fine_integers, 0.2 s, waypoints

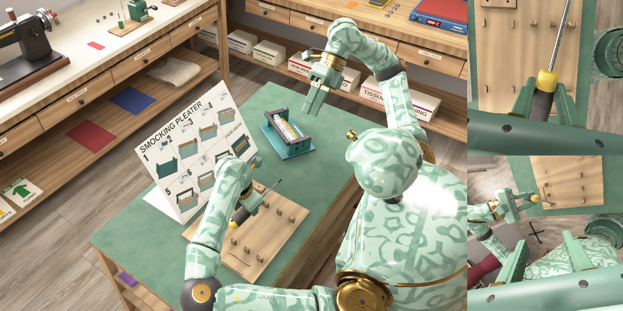R 372 -184 386, 11 63 -77, -14 -76 -64, 50. L 442 42 173, -5 -30 -95, -94 32 -5, 28. Base. Camera 107 659 1097, 37 -60 -71, -87 -49 -4
37201,-18369,38562,-24403,2186,-672,4986,44210,4187,17290,16830,-23746,3216,2848,0,0,0

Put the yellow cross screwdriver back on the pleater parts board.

37198,-18390,38539,-24404,2190,-671,4986,45123,6519,15349,22163,-19450,1805,0,-1,2,3
